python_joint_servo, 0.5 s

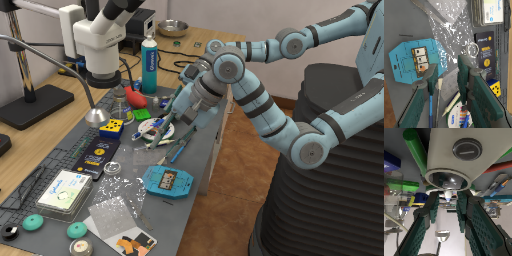R joints 59 -19 27 40 -56 -67, 592 134 41, 33 76 -56, -92 39 0, 25. L joints 45 27 92 17 -108 -98, 535 389 118, 47 17 -87, 88 -10 46, 28. Torso joints 212. Camera 366 944 594, 16 -79 -59, -96 -25 8
right.servo_j([1.026, -0.336, 0.473, 0.699, -0.973, -1.173])
right.gripper.move(0.025)
left.servo_j([0.779, 0.463, 1.611, 0.294, -1.887, -1.710])
left.gripper.move(0.028)
torso.move(0.212)

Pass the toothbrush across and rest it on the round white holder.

right.servo_j([0.840, -0.299, 1.044, 0.596, -1.330, -0.971])
right.gripper.move(0.038)
left.servo_j([0.779, 0.462, 1.612, 0.293, -1.888, -1.710])
